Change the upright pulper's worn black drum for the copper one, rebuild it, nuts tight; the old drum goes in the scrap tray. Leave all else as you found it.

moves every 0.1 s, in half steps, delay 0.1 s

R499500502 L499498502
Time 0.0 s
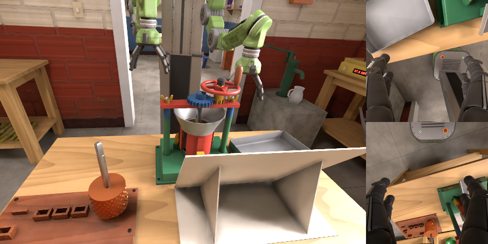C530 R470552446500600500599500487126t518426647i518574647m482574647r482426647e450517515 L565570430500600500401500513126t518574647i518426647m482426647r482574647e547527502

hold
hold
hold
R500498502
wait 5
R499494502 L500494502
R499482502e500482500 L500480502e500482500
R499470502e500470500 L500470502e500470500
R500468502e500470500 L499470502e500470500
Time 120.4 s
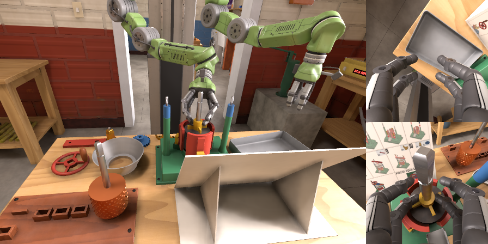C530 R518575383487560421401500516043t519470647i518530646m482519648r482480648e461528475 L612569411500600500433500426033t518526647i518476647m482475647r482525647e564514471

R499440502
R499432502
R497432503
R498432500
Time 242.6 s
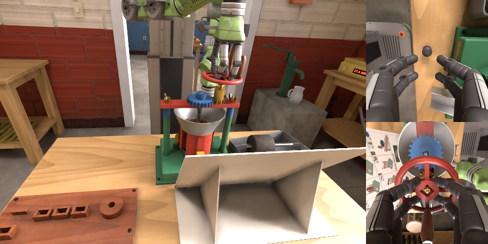C530 R533539387500600500488500599019t519483645i518519645m482519646r482482646e483496443 L530607428500600500514500401032t519524646i518476647m482476647r482524646e542536504

R499512502500498500500i501471486m501471486r501530486
R499520502i501471486m501471486r501530486
R499522502i501471486m501471485r501530485
R497522503i501471486m501471485r501530485
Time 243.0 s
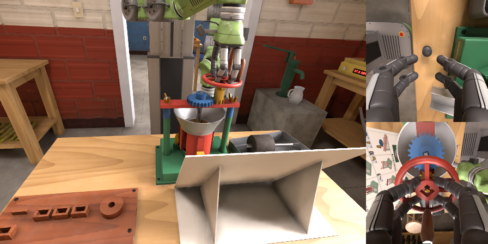C530 R533542387500600500487500599019t519483645i518519645m482519646r482482646e483498443 L531607428500600500514500401032t519524646i518476647m482476647r482524646e542536504

R497518503i501471486m501471485r501530485
R497516503t498518492i501471487m501471486r501530486
Ri501472487m501471486r501530486
Ri501471487m501471486r501530486
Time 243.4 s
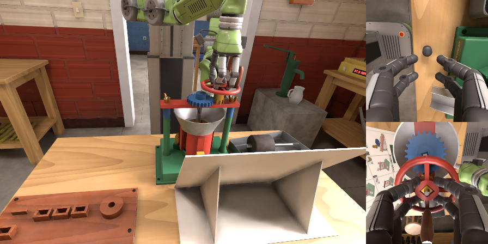C530 R533547387500600500487500599019t519483645i518518645m482519645r482482646e483501443 L530607428500600500514500401032t519524646i518476647m482476647r482524646e542536504

Ri501471486m501471486r502530485
Ri502471486m502471486r502530485
Ri502471486m502471486r502530485 L499508502
Ri502471486m502471485r502530485 L499526502
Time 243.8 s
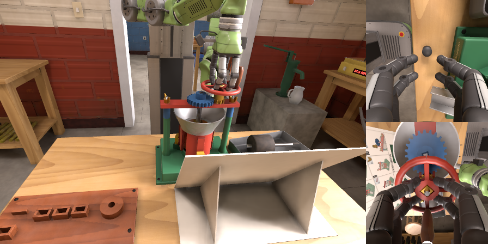C530 R533547387500600500487500599019t519483645i518518645m482519645r482482646e482501443 L530607428500600500514500401032t519524646i518476647m482476647r482524646e542536504

Ri502471486m502471486r502530485 L498538500
Ri502471486m502471486r502530485 L498542500
Ri502471486m502471486r502530485 L499540502
Ri502471486m502471486r502530485 L499532502
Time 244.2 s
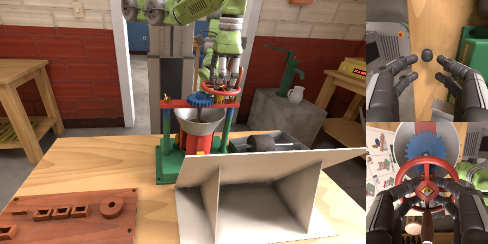C530 R533547387500600500487500599019t519483645i518518645m482519645r482482646e483501443 L530616428500600500514500401032t519524646i518476647m482476647r482524646e541538503

Ri502471486m502471486r502530485 L499520502
Ri502471486m502471486r502530485
Ri502471486m502471486r502530485
Ri502471486m502471486r502530485
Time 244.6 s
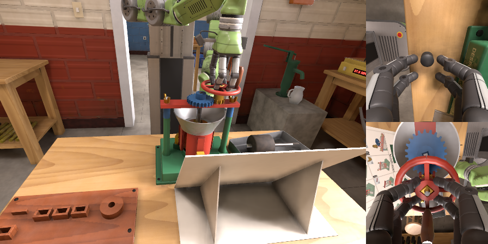C530 R533547387500600500487500599019t519483645i518518645m482519645r482482646e483501443 L530620428500600500514500401032t519524646i518476647m482476647r482524646e541538502

Ri502471486m502471486r502530485
Ri502471486m502471486r502530485
Ri502471486m502471486r502530485
Ri502471486m502471486r502530485 L496498501
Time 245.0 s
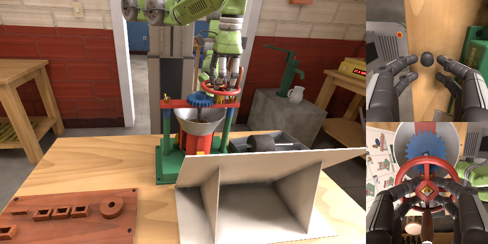C530 R533547387500600500487500599019t519483645i518518645m482519645r482482646e483501443 L530620428500600500514500401032t519524646i518476647m482476647r482524646e541538502

Ri502471486m502471486r502530485
Ri502471486m502471486r502530485
Ri502471486m502471486r502530485
Ri502471486m502471486r502530485
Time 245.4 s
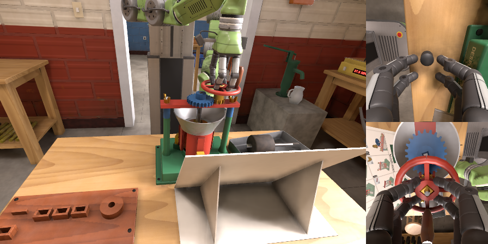C530 R533547387500600500487500599019t519483645i518518645m482519645r482482646e483501443 L530619428500600500514500401032t519524646i518476647m482476647r482524646e541538502

R499500502t499514494i501478491m501478490r501523490 Lt500498500i500503500m500503500r500497500
Rt500505498i501492497m501492497r501508497 Lt500495500i500505500m500505500r500495500
Rt500499500i500501500m500501500r500499500 Li500505500m500505500
Rt500499500m500501500r500499500 Lt500495500i500505500m500505500r500495500
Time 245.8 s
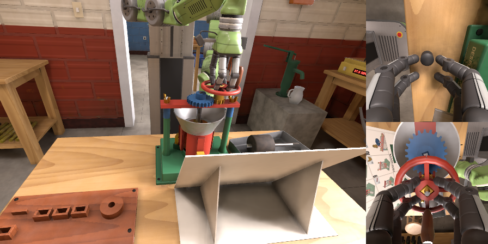C530 R533547387500600500487500599021t519482646i518519646m482520646r482481646e483501443 L530619428500600500514500401025t519521646i518479647m482479647r482521647e541538502

Rt500499500i500501500m500501500r500499500 Lt500495500i500505500m500505500r500495500
Rt500498500i500501500m500501500r500499500 Lt500501500i500501500m500505500r500495500
Rt499494500i500505500m500505500r500494500 Lt500501500m500505500r500495500
Rt499492500i500507500m500507500r500492500 L499500502m500505500r500495500
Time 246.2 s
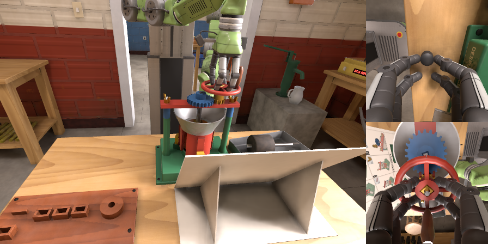C530 R533547387500600500487500599027t520479646i518522646m482522646r482478646e483501443 L530619428500600500514500401022t519519647i518481647m482484647r482515647e541538502

Ri500507500 Lm500506500r500495500
Ri500503500m500503500r500497500 Lm500506500r500495500
Lm500506500r500495500
Rt500500501i500500501m500500501 Lm500506500r500495500
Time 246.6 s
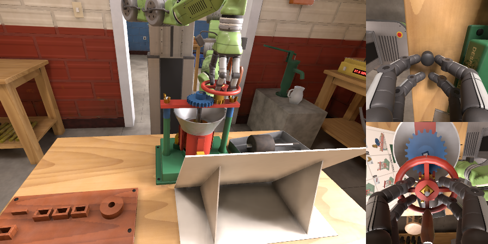C530 R533547387500600500487500599040t519472646i518528646m482528646r482471646e483501443 L530620428500600500514500401022t519520647i518481647m482491647r482510647e541538502

Lt500499500i500501500m500502500r500497500
Rr500501500 Lt500494498i500509497m500507496r500493497
Lt500489496i500516494m500514492r500486493
Lt500485494i500521491m500519489r500482489
R496494501 Li500519492
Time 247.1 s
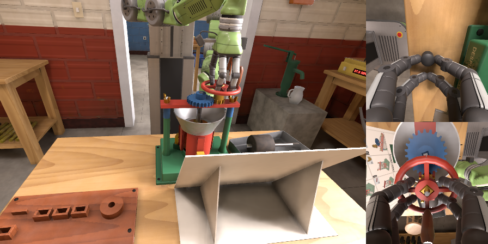C530 R533547387500600500487500599040t519472647i518528647m482528647r482472646e483501443 L530620428500600500514500401018t519518646i518483646m482495646r482506646e541538502

R494478501 L498496500i500520492r500482491
R492462502
R484462500 L499498502
R473472498 L499500502
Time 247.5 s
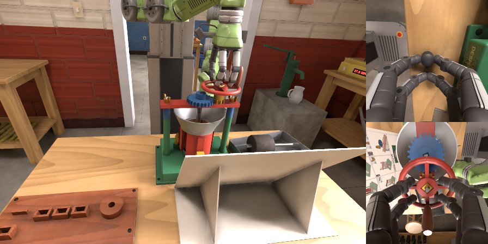C530 R532542387500600500487500599040t519472647i518528647m482528647r482472646e482499443 L530619428500600500514500401018t519518646i518484646m482495646r482506646e541538502

R454484496
R435494495 L498500500
R416500491
R400500487
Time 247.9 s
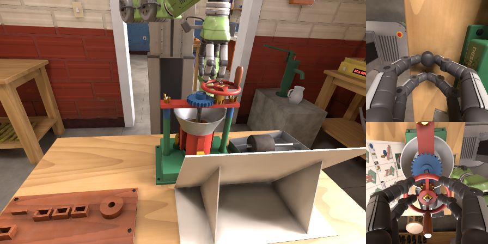C530 R521539385500600500487500599040t519472647i518528647m482528647r482472646e477498444 L530620428500600500514500401018t519518646i518484646m482495646r482506646e541538502

R392500486
R391502489500498502500
R390502487
R390502487
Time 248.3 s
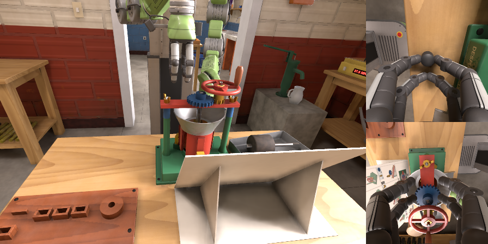C530 R498540382500600500486500599040t519472647i518528647m482528647r482472646e465499447 L530620428500600500514500401018t519518646i518484646m482495646r482506646e541538502

R394502488
R399502489
R411500490
R428500492
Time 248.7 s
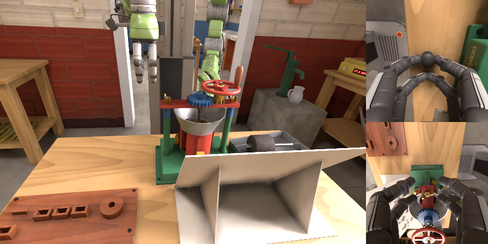C530 R476540379500600500486500599040t519472647i518528647m482528647r482472646e455500450 L530620428500600500514500401018t519518646i518484646m482495646r482506646e541538502

R460500495
R487500499
hold
L500496502
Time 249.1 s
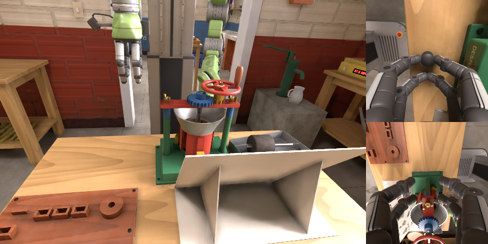C530 R468540378500600500486500599040t519472647i518528647m482528647r482472646e452499450 L530620428500600500514500401018t519518646i518484646m482495646r482506646e541538502

L500474502
L500450502
L499424502
L497406503
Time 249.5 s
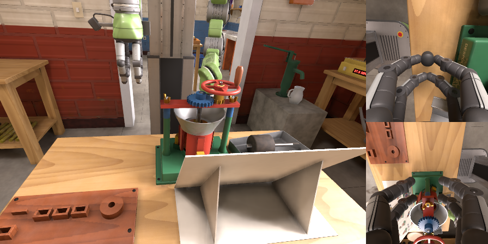C530 R469540378500600500486500599040t519472647i518528647m482528647r482472646e452499450 L530612428500600500514500401018t519518646i518484646m482495646r482506646e541537503

L492394500
L487390499
L484392500
L481392498
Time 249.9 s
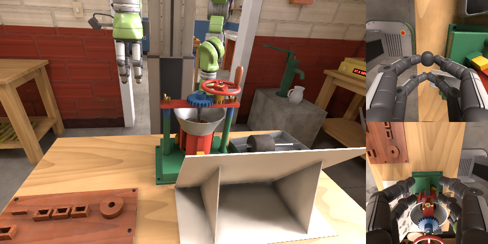C530 R469540378500600500486500599040t519472647i518528647m482528647r482472646e452499450 L528590428500600499514499401018t519518646i518484646m482495646r482506646e542533504

L479392497
L476392493
L474394484
L473398473
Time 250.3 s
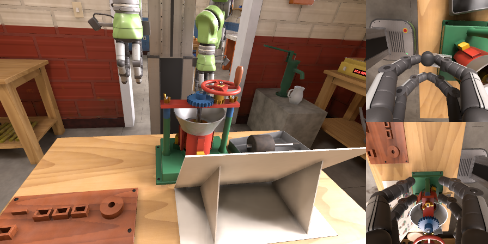C530 R469540378500600500486500599040t519472647i518528647m482528647r482472646e452499450 L524567426500600499514499401018t519518646i518484646m482495646r482506646e541526500

L473406455
L474416440
L478428425
L486440413
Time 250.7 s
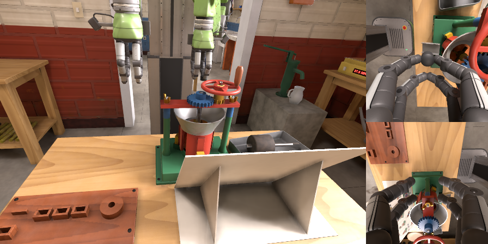C530 R469540378500600500486500599040t519472647i518528647m482528647r482472646e452499450 L518547415500600500514500401018t519518646i518484646m482495646r482506646e537513487

L506454410
L529466413
L544478426
L548488441
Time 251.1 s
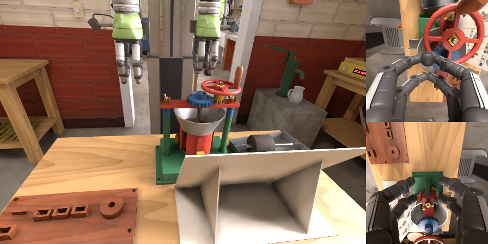C530 R468540378500600500486500599040t519472647i518528647m482528647r482472646e452499450 L521538396500600501514501401018t519518646i518484646m482495646r482506646e534503469

L541494457
L532496470
L517496484
hold
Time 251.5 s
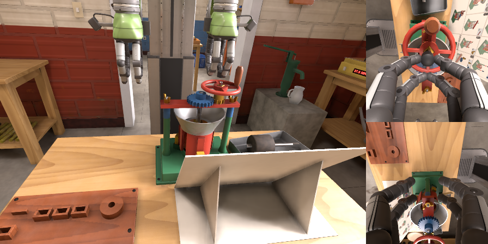C530 R469540378500600500486500599040t519472647i518528647m482528647r482472646e452499450 L528537387500600500514500401018t519518646i518484646m482495646r482506646e536500460

hold
L499500504
hold
hold
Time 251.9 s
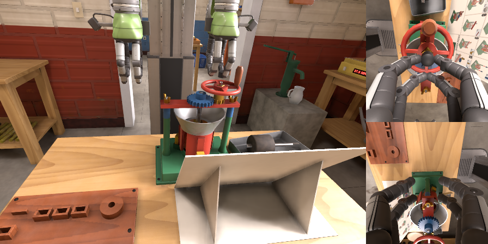C530 R468540378500600500486500599040t519472647i518528647m482528647r482472646e452499450 L528537386500600500514500401018t519518646i518484646m482495646r482506646e536500459

hold
R503498503 L501500504
hold
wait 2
L500506502e500500498
